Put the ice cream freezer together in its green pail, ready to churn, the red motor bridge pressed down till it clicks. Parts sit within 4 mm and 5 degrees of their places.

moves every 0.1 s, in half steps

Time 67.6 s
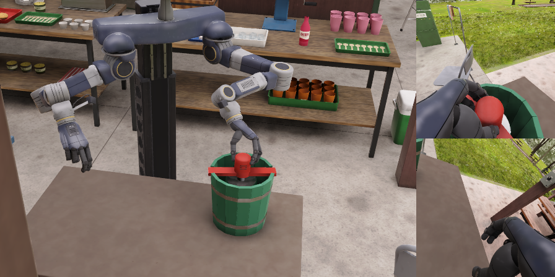C531 R405733600499600498558499418050t515514624i524579625m507580625r490540566l479539560e357717682 L537741624484582445405501530047t517482624i523420626m504420626r487431621l472428609e576702714

Lt501485497i499509499m500506499r500502500
Lt500501500i500499500m500499500r500499500l500499500
Lt500502500i501498500m500498500r500497500l500497500
Lt501502500i501497500m500497500r500496500l500496500
Lt501503500i501496500m501496500r500495500l500495500
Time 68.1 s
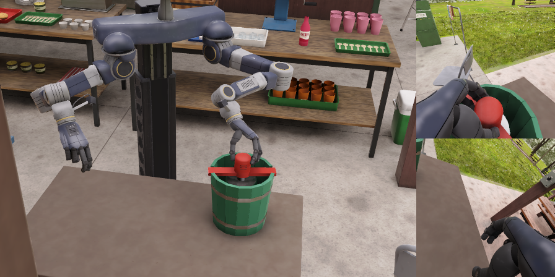C531 R405733600499600498558499418050t515514624i524579625m507580625r490540566l479539560e357717682 L537741624483582445405501530053t517485624i523417626m504417626r487428621l472425609e576702714

Lt500511499i499490499m500491499r500486500l500487500
L501500504t499508500i498493500m500493499r501488500
Lt498504500i498498500m500498499
Li499504500m500504499
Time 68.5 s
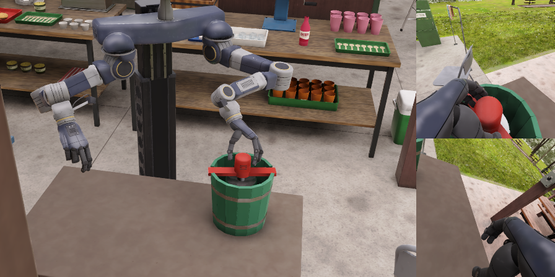C531 R405733600499600498558499418050t515514624i524579625m507580625r490540566l479539560e357717682 L537741624483582445405501530069t516494624i522409625m504410625r487415621l472412609e576702714

Li499506500m500505500r500499500
Lt500499500
L501496504t500504500i500497500m500496500r500494500l500496499
L505482512t500507500i500492500m500492500r500492500l500493498
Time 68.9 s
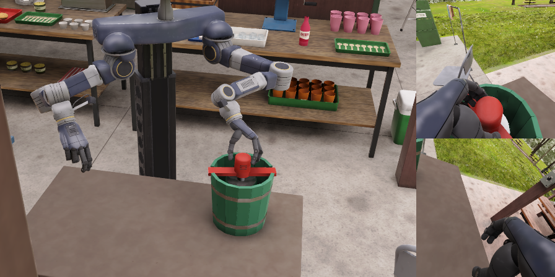C531 R405733600499600498558499418050t515514624i524579625m507580625r490540566l479539560e357717682 L537741624483582445405501530064t515493624i521414625m504414625r487413621l472411609e576702714

L508466522i500493500r500493500
L510446533
L511434543
L514436549
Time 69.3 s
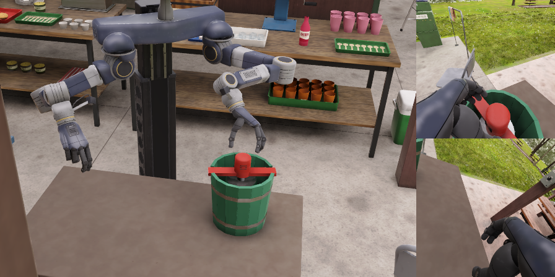C531 R405733600499600498558499418050t515514624i524579625m507580625r490540566l479539560e357717682 L539730630483582445405501530077t515499624i521407625m504407625r487406621l472407608e579696719

L516448552e520480533
L514464546e518490530
L512480538e513496524
L507490520
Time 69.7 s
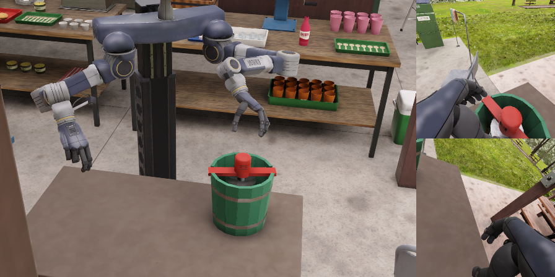C531 R405733600499600498558499418050t515514624i524579625m507580625r490540566l479539560e357716682 L542721640483582445405501530077t515500624i521407625m504407625r487406621l472407608e583693726

hold
hold
hold
hold
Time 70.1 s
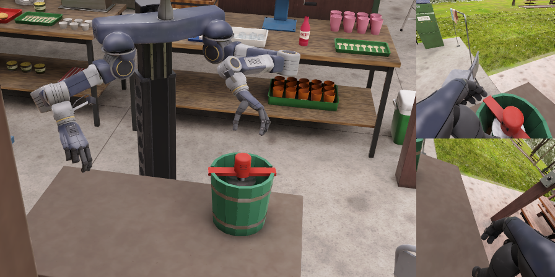C531 R405733600499600498558499418050t515514624i524579625m507580625r490540566l479539560e357717682 L542721641483582445405501530077t515500624i521407625m504407625r487406621l472407608e583693726

hold
hold
hold
hold
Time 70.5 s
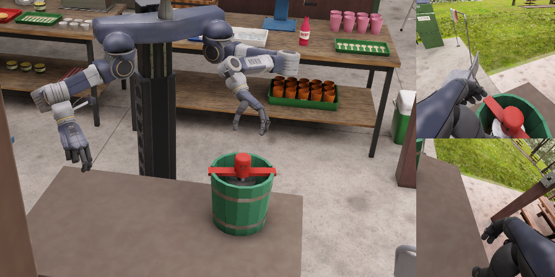C531 R405733600499600498558499418050t515514624i524579625m507580625r490540566l479539560e357717682 L542721641483582445405501530077t515500624i521407625m504407625r487406621l472407608e583693726

hold
hold
hold
hold
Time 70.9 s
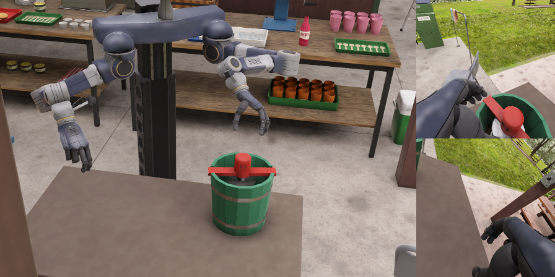C531 R405733600499600498558499418050t515514624i524579625m507580625r490540566l479539560e357717682 L542721641483582445405501530077t515500624i521407625m504407625r487406621l472407608e583693726

done
